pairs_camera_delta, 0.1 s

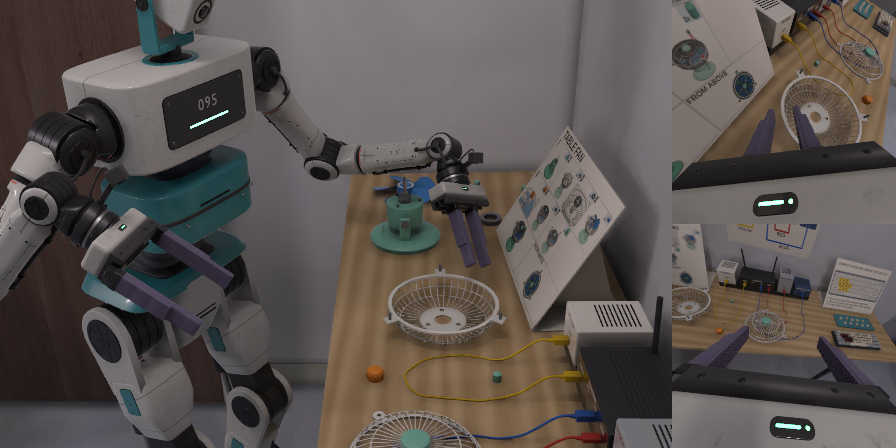R -179 106 1124, 84 54 6, -18 38 -91, 128. L 290 75 1656, 21 92 -33, -78 -4 -62, 34. Base. Camera 917, -5 -89 -45

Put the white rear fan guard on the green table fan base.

R: position x=+0 y=+0 z=+0 | L: position x=+3 y=+18 z=-4 | base forward=+0 left=+0 turn_left=+0.0
